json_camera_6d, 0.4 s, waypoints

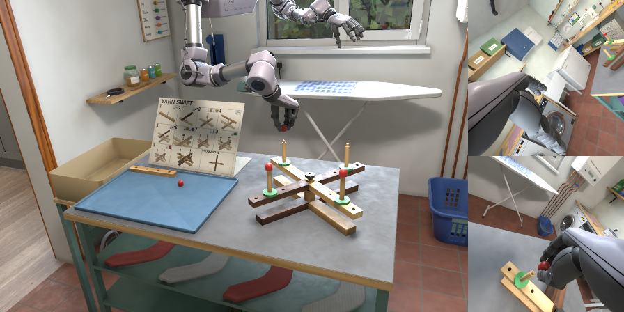R 172 -102 1315, 7 91 41, 80 -30 52, 14, tips 15 32 124, 22 61 125, 5 61 125, -12 43 56, -28 40 51. L 500 -503 1660, 41 90 14, -33 0 94, 96, tips 15 12 123, 26 -105 124, 5 -106 125, -16 -106 122, -40 -102 103. Base. Camera 691, -7 -91 -41
{"right": {"position": [0.172, -0.102, 1.315], "rotation": [-0.599, -0.287, 0.748, 0.797, -0.300, 0.524], "gripper": 0.014, "thumb": [0.015, 0.032, 0.124], "index": [0.022, 0.061, 0.125], "middle": [0.005, 0.061, 0.125], "ring": [-0.012, 0.043, 0.056], "little": [-0.028, 0.040, 0.051]}, "left": {"position": [0.500, -0.503, 1.660], "rotation": [-0.849, 0.438, -0.296, -0.329, 0.001, 0.944], "gripper": 0.096, "thumb": [0.015, 0.012, 0.123], "index": [0.026, -0.105, 0.124], "middle": [0.005, -0.106, 0.125], "ring": [-0.016, -0.106, 0.122], "little": [-0.040, -0.102, 0.103]}, "base": [0.000, 0.000, 0.000]}

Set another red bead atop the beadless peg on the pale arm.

{"right": {"position": [0.174, -0.076, 1.328], "rotation": [-0.600, -0.302, 0.740, 0.796, -0.316, 0.516], "gripper": 0.000, "thumb": [0.016, 0.044, 0.120], "index": [0.021, 0.055, 0.123], "middle": [0.005, 0.056, 0.123], "ring": [-0.012, 0.043, 0.056], "little": [-0.028, 0.040, 0.051]}, "left": {"position": [0.500, -0.503, 1.660], "rotation": [-0.849, 0.438, -0.296, -0.329, 0.001, 0.944], "gripper": 0.096, "thumb": [0.015, 0.012, 0.123], "index": [0.026, -0.105, 0.124], "middle": [0.005, -0.106, 0.125], "ring": [-0.016, -0.106, 0.122], "little": [-0.040, -0.102, 0.103]}, "base": [0.000, 0.000, 0.000]}
